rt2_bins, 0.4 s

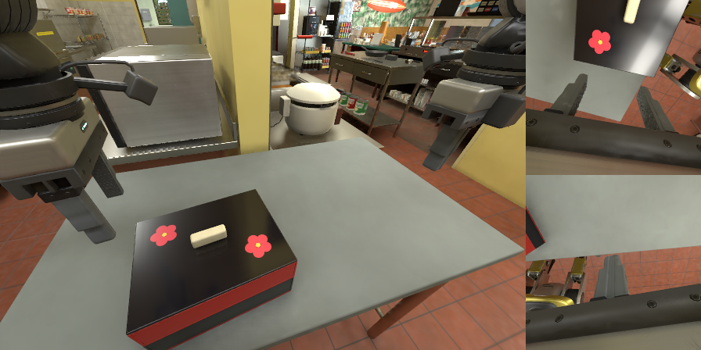R 360 -310 251, 0 0 -100, 30 -95 0, 0. L 316 171 242, -1 1 -100, -95 -30 0, 70. Base. Camera 126 -9 430, 78 -8 -62, -10 -99 0

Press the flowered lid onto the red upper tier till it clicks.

1 128 128 128 128 128 128 255 128 128 128 128 128 128 94 128 128 128
